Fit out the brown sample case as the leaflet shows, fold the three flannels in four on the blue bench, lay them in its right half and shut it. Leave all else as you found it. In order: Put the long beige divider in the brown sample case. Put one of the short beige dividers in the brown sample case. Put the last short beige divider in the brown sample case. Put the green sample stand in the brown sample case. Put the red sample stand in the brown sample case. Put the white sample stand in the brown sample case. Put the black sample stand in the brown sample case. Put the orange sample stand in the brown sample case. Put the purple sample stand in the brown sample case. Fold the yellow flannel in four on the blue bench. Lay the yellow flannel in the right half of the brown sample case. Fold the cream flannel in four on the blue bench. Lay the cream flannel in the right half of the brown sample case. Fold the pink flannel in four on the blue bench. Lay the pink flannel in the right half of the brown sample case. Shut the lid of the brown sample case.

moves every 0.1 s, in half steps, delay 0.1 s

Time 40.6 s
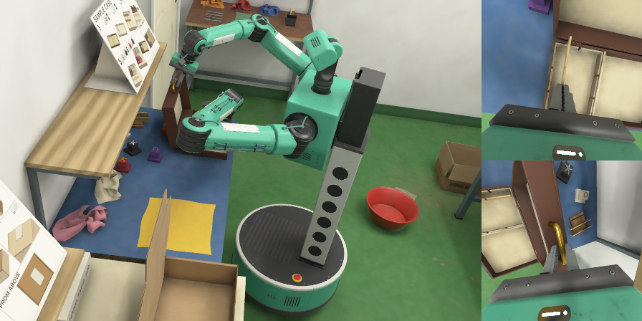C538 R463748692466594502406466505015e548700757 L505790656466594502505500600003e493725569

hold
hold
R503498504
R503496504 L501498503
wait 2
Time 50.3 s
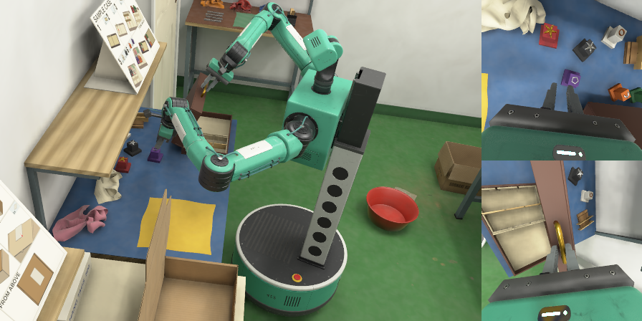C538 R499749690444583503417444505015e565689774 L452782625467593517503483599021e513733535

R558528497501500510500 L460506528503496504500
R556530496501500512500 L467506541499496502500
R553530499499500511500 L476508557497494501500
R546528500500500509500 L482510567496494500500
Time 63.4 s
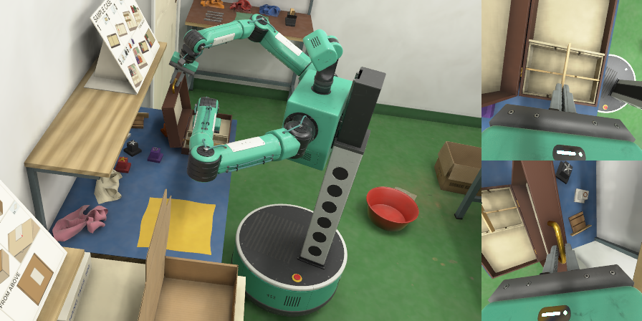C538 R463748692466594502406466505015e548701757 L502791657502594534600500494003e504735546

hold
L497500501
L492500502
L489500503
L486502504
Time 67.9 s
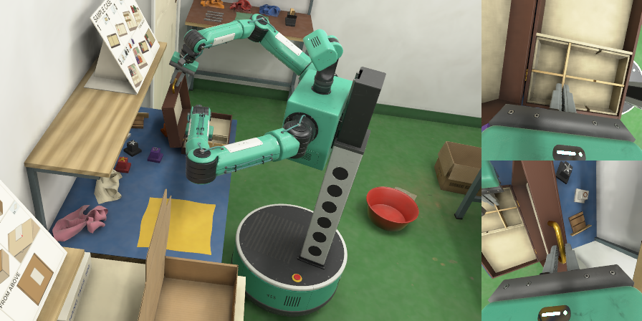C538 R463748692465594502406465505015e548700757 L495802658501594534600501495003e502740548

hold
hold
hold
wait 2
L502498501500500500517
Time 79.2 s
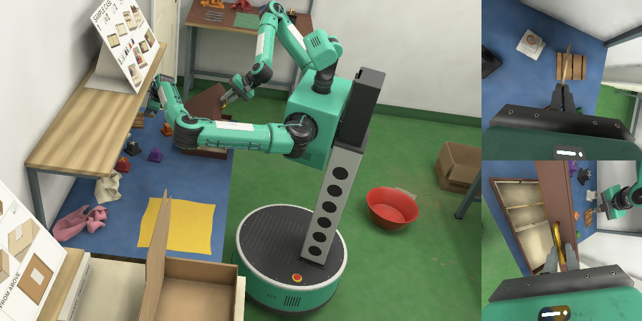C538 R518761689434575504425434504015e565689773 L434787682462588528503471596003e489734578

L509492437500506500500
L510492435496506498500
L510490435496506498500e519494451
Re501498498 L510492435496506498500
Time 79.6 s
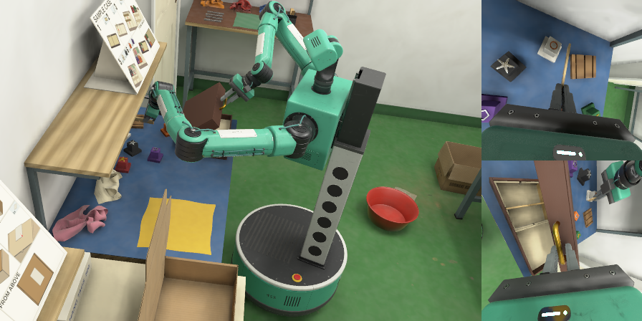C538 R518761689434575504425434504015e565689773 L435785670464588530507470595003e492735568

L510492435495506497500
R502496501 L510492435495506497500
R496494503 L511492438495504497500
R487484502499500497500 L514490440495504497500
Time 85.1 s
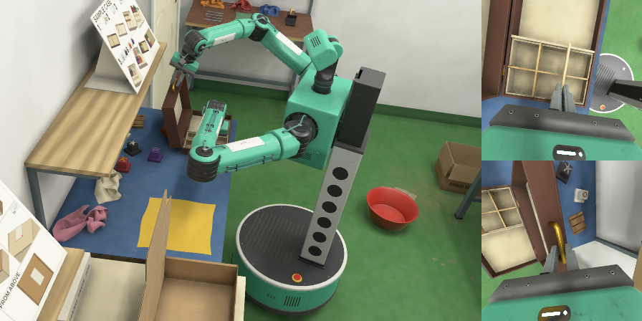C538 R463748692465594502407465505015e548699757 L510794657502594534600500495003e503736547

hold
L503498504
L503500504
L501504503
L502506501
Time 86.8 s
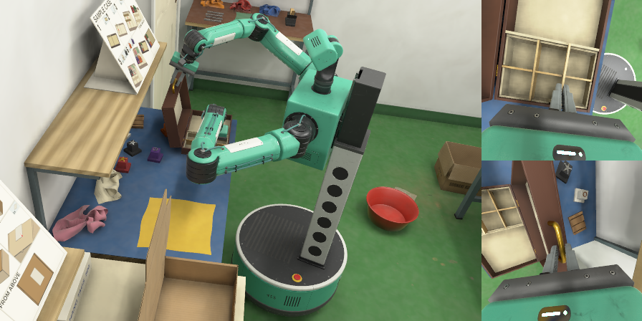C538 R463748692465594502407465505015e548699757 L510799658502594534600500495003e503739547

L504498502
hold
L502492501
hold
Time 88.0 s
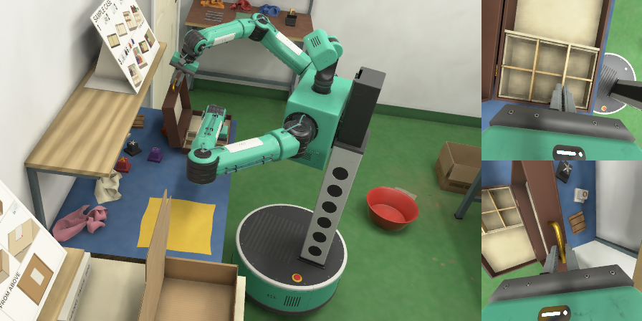C538 R463748692465594502407465505015e548699757 L510800658502594534600500495003e503739547

L502504501
L502502501
L502502501
L502502501
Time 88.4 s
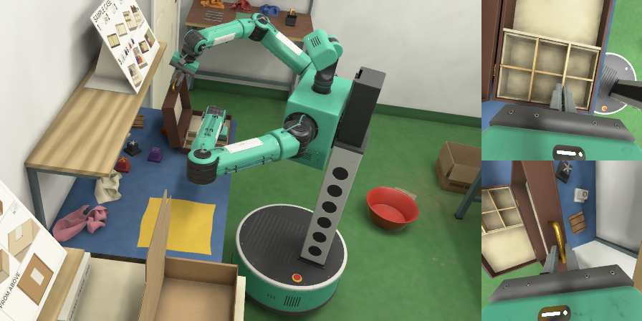C538 R463748692465594502407465505015e548699757 L510801658502594534600500495003e503740547

L502502501
L504502502
L504504502
L502504501
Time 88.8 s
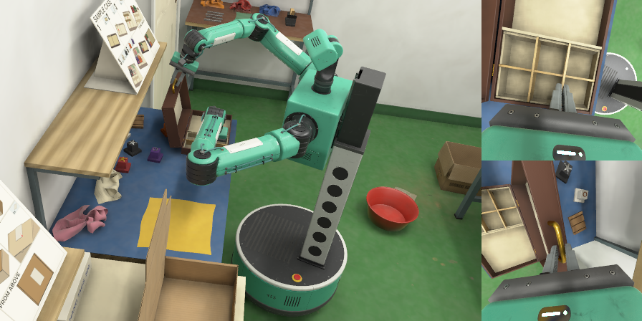C538 R463748692465594502407465505015e548699757 L510802658502594534600500495003e503740547

L502502501
L502502501
L502504501
hold
L502498501
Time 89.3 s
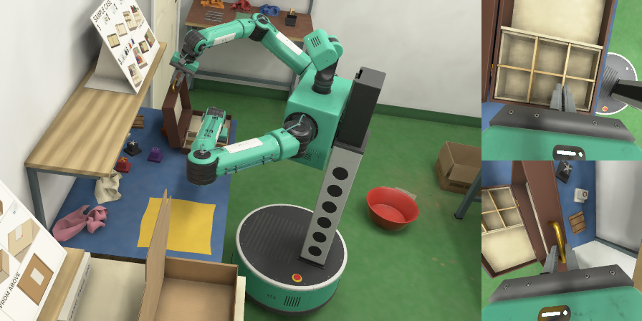C538 R463747692465594502407465505015e548699757 L510802658502594534600500495003e503741547

hold
hold
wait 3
L502498501499500502517
hold
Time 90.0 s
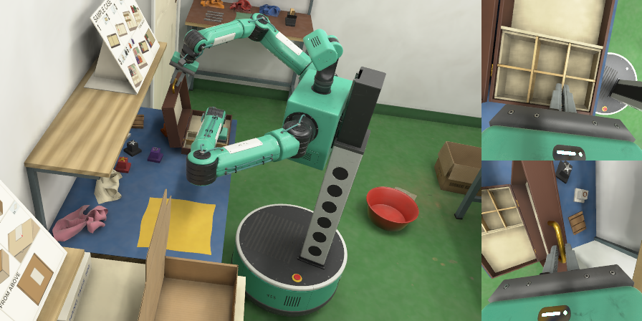C538 R463748692465594502407465505015e548699757 L510802658502594534600500495004e503741547

hold
hold
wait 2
L504484500502500501529
R502500501498500499500 L505468496
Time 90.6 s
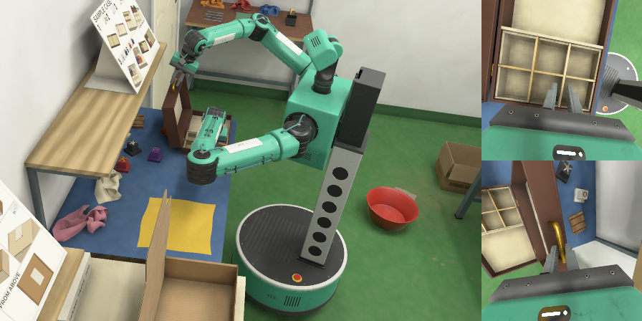C538 R463748692465594502407465505015e548699757 L510802658501594534600500495020e503741547

L503458490501500498500
R504500500 L500454487
L494460477500504500500
L490470463497510501500
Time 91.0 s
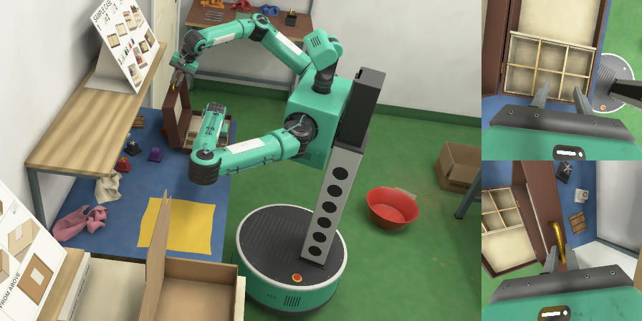C538 R463748692466594502406465505015e548700757 L510793655502594535600500494049e506737543

R502498501 L483476448497512501500
L476480439497510501500
L470484434497510501500
R504498500 L466488436497512501500
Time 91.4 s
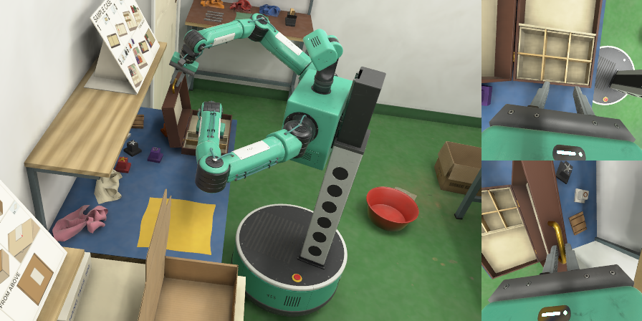C538 R463748692465594502406465505015e548700757 L506789645504594533599500488049e513737535

R515494501501500503500 L466494445497512501500
R527490501500500504500 L466498454498512499500e527500476
R543488500501500507500 L459498462500514500500e517500484
R557488499501500510500 L449498468502516501500e507502495
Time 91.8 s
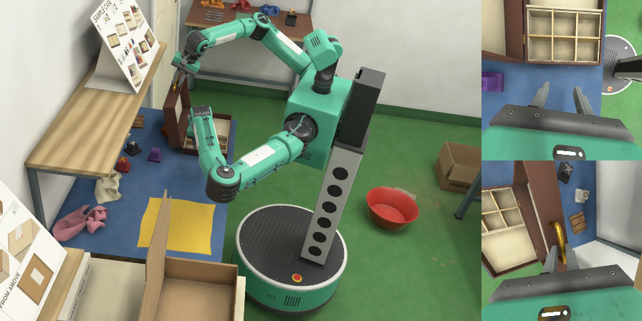C538 R467747692463593502407463505016e551697761 L497788632508595532597500477049e522738526

R567490498501500512500 L440500472502518501500e498500504
R573494496501500512500 L434502478502516501500
R575500495501500512500 L432502486500516500500
R575504495500500513500 L436502493500516500500
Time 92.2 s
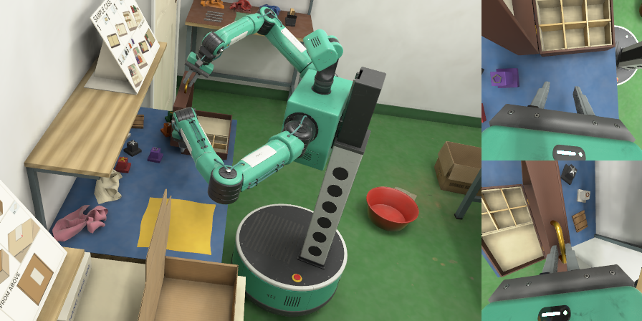C538 R479746691456590503410456505016e556694766 L486788626511594532594500466049e522738526

R574510497500500513500 L444502506503518499500
R574514497501500512500 L451502519504518500500
R573518496501500512500e524484515 L454504534503520499500
R571524495501500512500 L459504546504520497500
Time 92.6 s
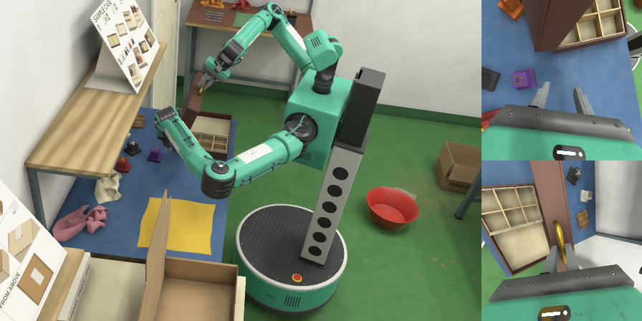C538 R496748690446584503416446505015e564689773 L472789628517593532588500453049e513739535

R567528498502500513500 L462504557504520497500
R565532497502500513500 L467504562504520500500
R560534498501500512500 L475504564504520500500
R551532498499500511500 L480500562504518497500e460496562
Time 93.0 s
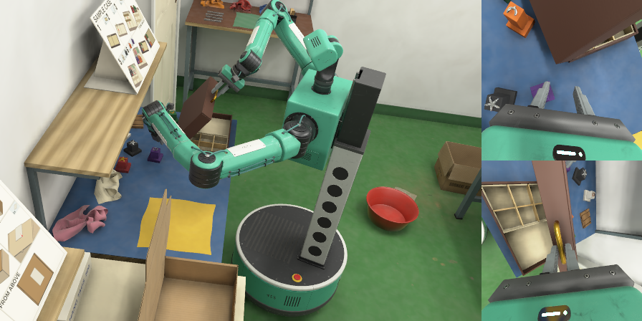C538 R509754689439579504421439504015e567688774 L464791638523592532581500441049e505739545

R539526498500500509500 L486498560503516499500
R528520499 L490498561501516503500
R514510499501500503500 L495498561499514502500
R507502499 L498496563499514502500
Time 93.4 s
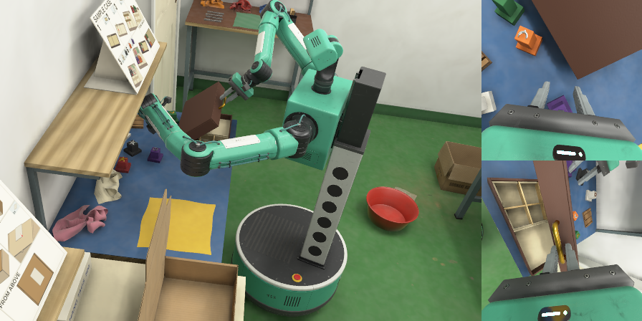C538 R517760689434575503425434505015e566688774 L460791651528591530572500431049e497739557

L502496564499514502500
R502498501 L503498565499514502500e476496566
L502498567499514502500
L502496567499514502500
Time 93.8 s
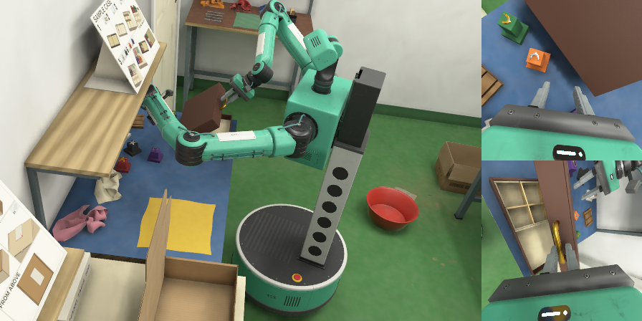C538 R518761689434575504426433504015e565688773 L459791667531592525563500423049e490739575

L505496566500514500500
L505498566500514500500
L505498566499514502500e489498571
L503498565500512504500e491494572
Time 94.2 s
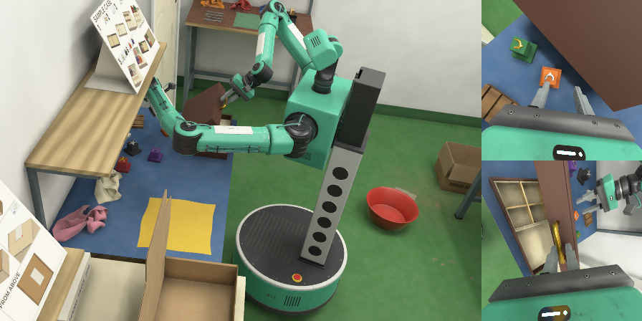C538 R518761689434575504425433504015e565688773 L460791681534592522555500416049e486739590

L503498563500510504500e493494571
L503500563498508504500
L504498564498508504500
L504500564500508504500
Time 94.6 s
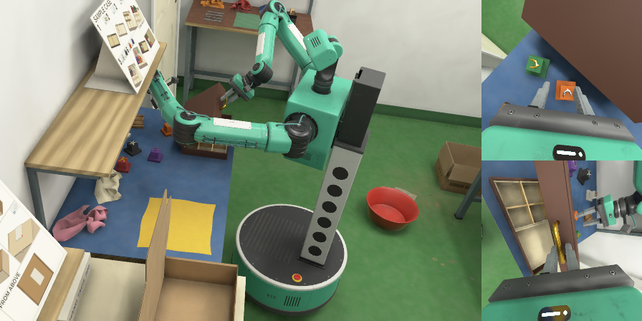C538 R518761689434575504425433504015e566688773 L460791693533593519549500413049e486738601

L504502559500508504500
L505502555498506504500
L506502544498504504500
L504500531499504502500e507496542
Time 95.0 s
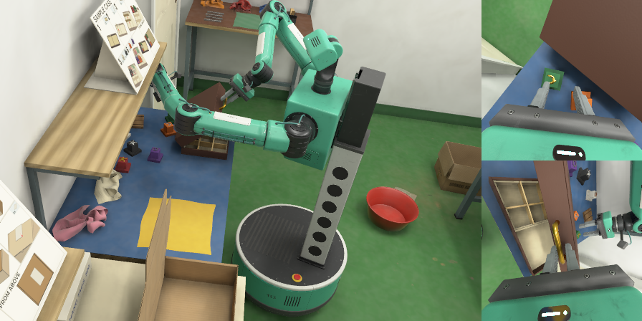C538 R518761689434575504425433504015e566688773 L460791706532593516544500410049e486739615

L503498515
hold
hold
hold
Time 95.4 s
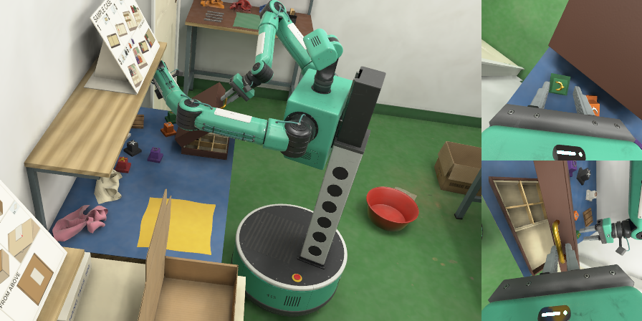C538 R518761689434575504425433504015e565688773 L460792710532594514542500409049e487738620

hold
hold
R501500498
L501498498
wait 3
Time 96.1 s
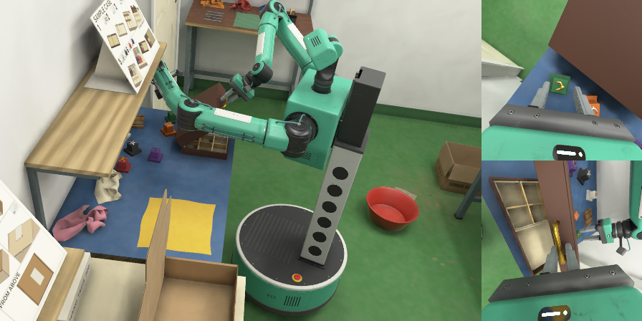C538 R518761689434575504425433504015e565688773 L460792710531594515542500409049e487738620

L501502498
L498508499
L496512500499502502500
L496516500499504502500
L498518499
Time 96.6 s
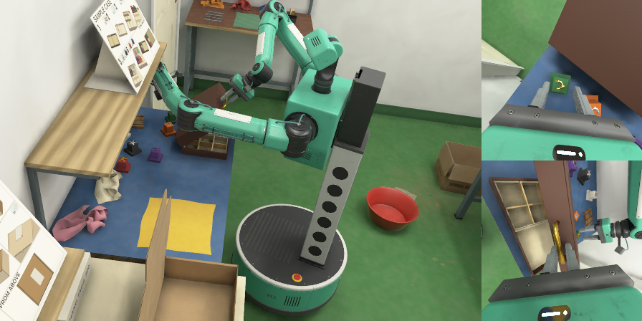C538 R518761689434575504425433504015e565688773 L459794710531594514541500409049e487739621

L500520500
L504518502
L506516501
L508512502
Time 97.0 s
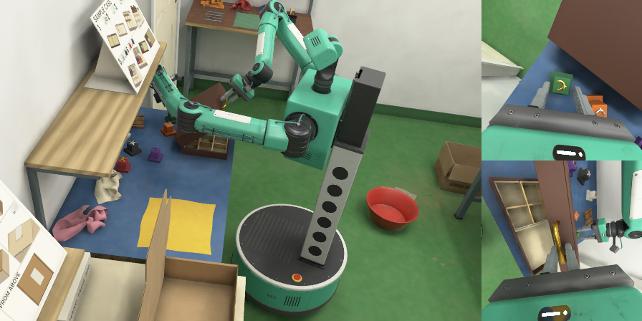C538 R518761689434575504425433504015e565688773 L459798711531594514540500408049e487742621

L506510501
L506504501
hold
hold
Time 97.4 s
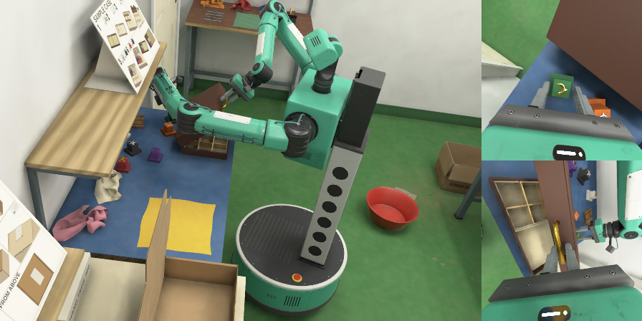C538 R518761689434575504425433504015e565688773 L460800711531594514540500409049e487742621

L501498498
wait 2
L503498499500502500460
L503498499500502500460
L503498499500500500460
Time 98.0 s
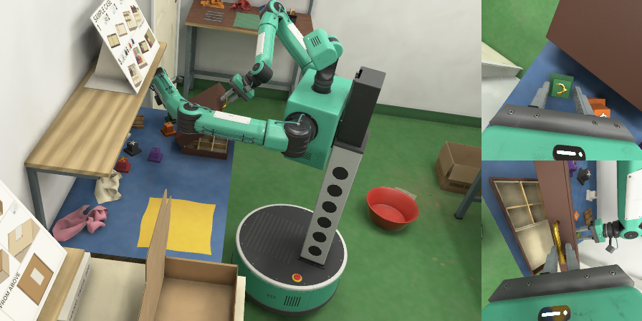C538 R518761689434575504425433504015e565688773 L460800711531594514540500408043e487743621

L501498498500500500490
L501498498500500500490
L503498499500500500490
hold
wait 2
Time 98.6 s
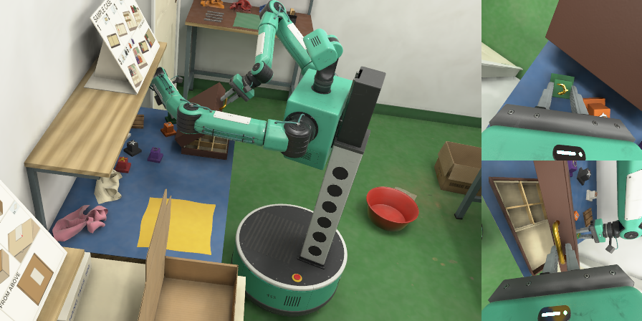C538 R518761689434575504425433504015e565688773 L460800711531594513540500408033e487743621

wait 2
R501496498 L501482498500498504500
L500468500498496508500
L498464499498492512500e500470496
Re501498498 L498470499499488515500e499470488
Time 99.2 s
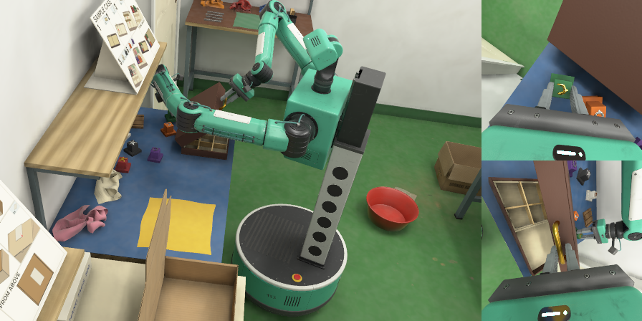C538 R517761689434575504426433504015e565688773 L460796711526596513543501409033e487738620

R503498499 L496474498501486519500e499476477
L497478496503486520500e498476478
L497486494503484520500
L495484493503484520500
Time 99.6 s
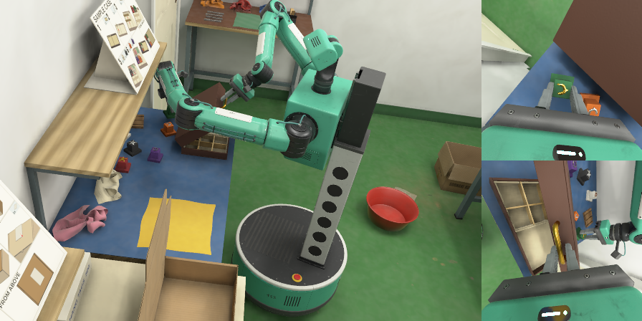C538 R518761689434575504425434504015e566688773 L459791710510598516552509415033e486733614

L496486491503484520500
L497486489502482522500
L498482487502480517500
L500478484503478511500
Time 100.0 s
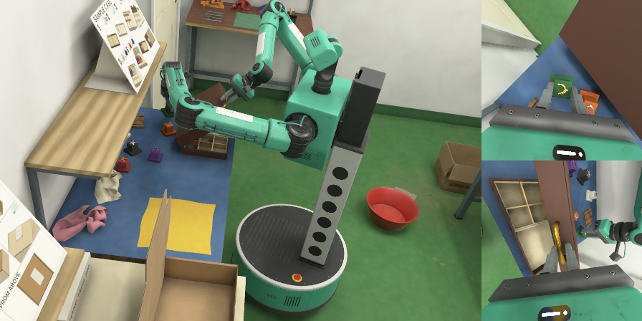C538 R518761689434575504425433504015e566688773 L458789708495598518559518421033e486729610

L498476474505476507500
L499476468505476507500
L498474462503476506500e504478463
L498476458504474505500e505476462
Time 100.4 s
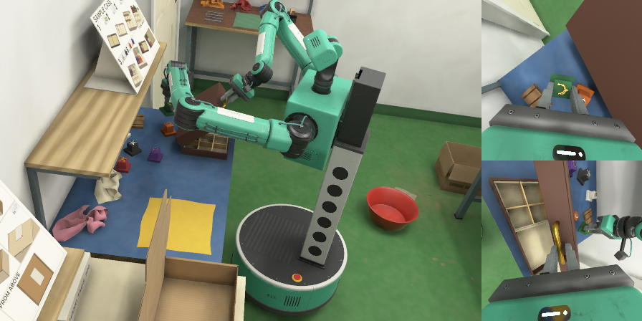C538 R518761689434575504425433504015e566688773 L457784702485597520572525435033e487724600

L497478455504474505500e505484457
L498480453503474506500e506490455
L498484453504474505500e507492458
L500488454505476503500e507494458
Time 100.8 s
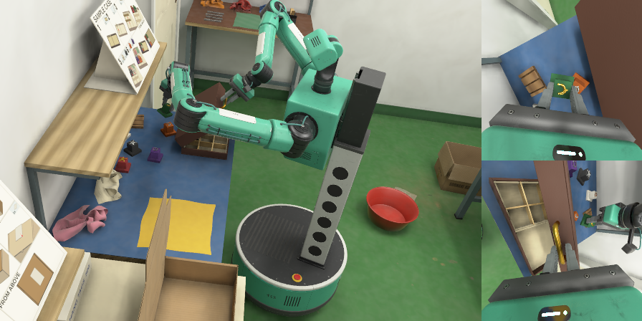C538 R518761689434575504425433504015e566687773 L456780692477595519582530452033e489720591

L499492452504476500500e507498458
L500492450505474498500e508500456
L499494447506474497500e509500457
L497494446505474496500
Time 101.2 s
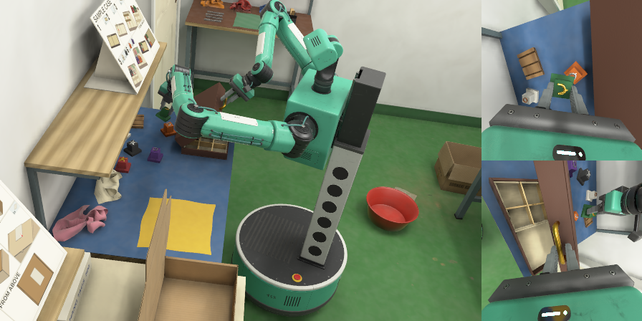C538 R518761689434575504425433504015e565687773 L455779682474595519589531467033e490720583

L498494444505474496500
L499496443506474497500
L499496443506474497500
L499496443504476497500
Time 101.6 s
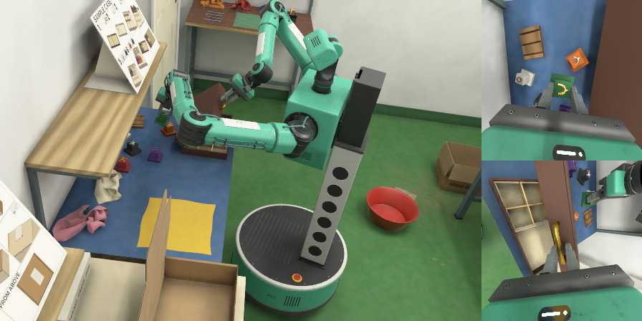C538 R518761689434575504425433504015e566687773 L455778670473595518595529487033e493720572

L501496444504476497500
L503496445506474497500
L502496446506474497500e520504454
L503496447505474496500e520502459
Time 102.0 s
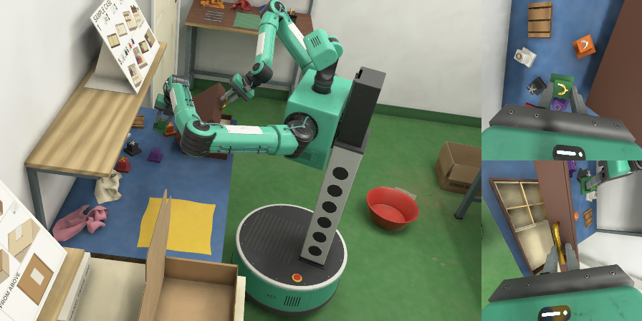C538 R518761689434575504425434504015e566687773 L455778656472595517596527509033e498722559

L506498446504474497500e521502461
R502496501 L508500447504474497500
R493490501501500498500 L507498445504474497500
R483482502500500496500 L509498441502474496500
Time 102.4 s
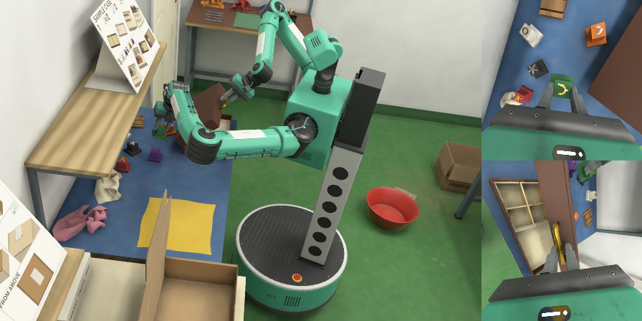C538 R517760689434575504425434504015e566687773 L456778645471595514593524528033e503723550

R470472504499500493500 L512500440502474496500
R459466505499500490500 L514502444504474497500
R448462504499500488500 L516500449504474497500
R441464504499500488500 L518500453504474497500
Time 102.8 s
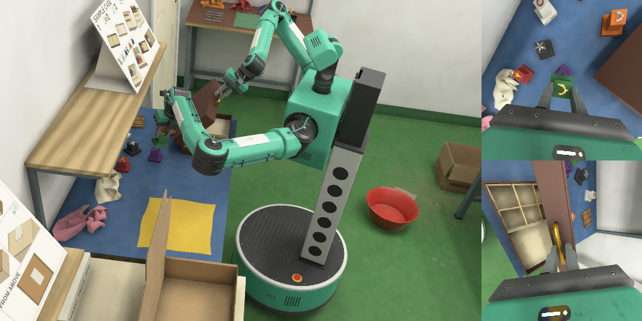C538 R510754689439579504421439505015e566687774 L458778634471595511587522544033e508725542

R438468505498500487500 L524502460502474496500
R435472506499500486500 L528502470502474496500e519500478
R433476507499500488500 L533500481504474497500
R433480507499500488500e474510477 L539500487504474497500
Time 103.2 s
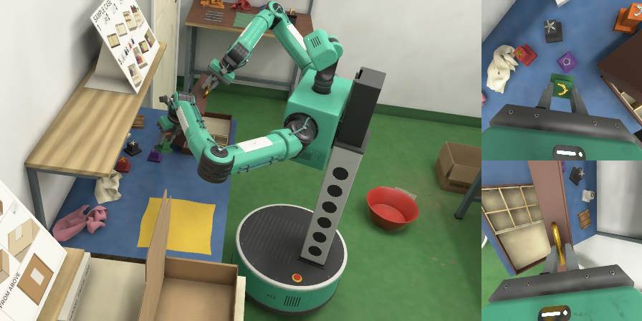C538 R495748690448585503415448505015e564689772 L462779626471595508577519561033e513727536

R431486506499500488500 L547502489503474495500
R431490506499500488500 L555502491503474495500
R431496506499500488500 L560504489505474496500
R431500506499500488500 L564504491505474496500
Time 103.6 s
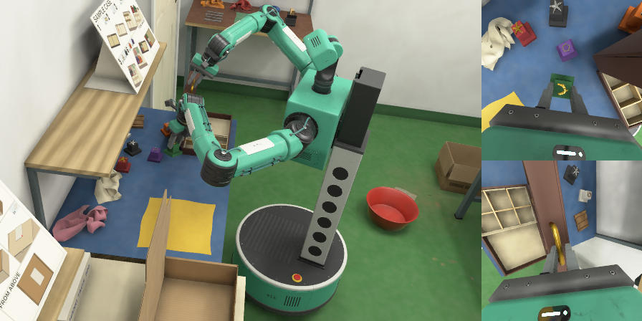C538 R480746691456590503410456505015e558692767 L473780623472596505564515575033e516728533

R435506506499500488500 L563504493505474496500
R445508505499500490500 L557504495505474496500
R459508505499500493500 L551504498505476496500
R473506504 L544502503505476496500
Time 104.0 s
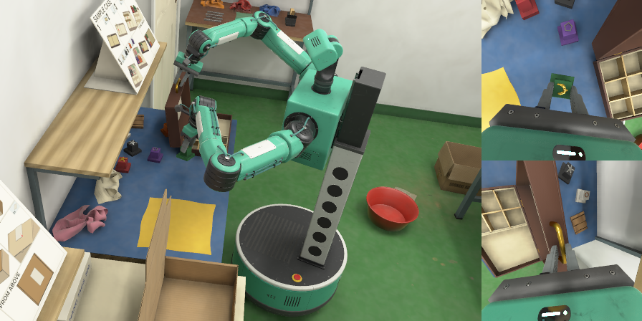C538 R465747692465594502406465505015e549699758 L486781622474597503547510588033e520729529

R487502502500500500500 L534502514505476498500e492488511
L527504526506476501500
L525502546507476504500
L528504563507478504500
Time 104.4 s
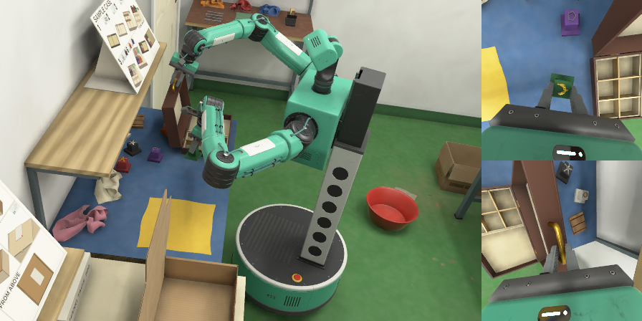C538 R463748692465594502406465505015e548700757 L492782627473596503529506595033e516727534

L527504576507478504500
L526504582509478505500
L524504581509482505500e446478584
L518504576507484504500e452480585
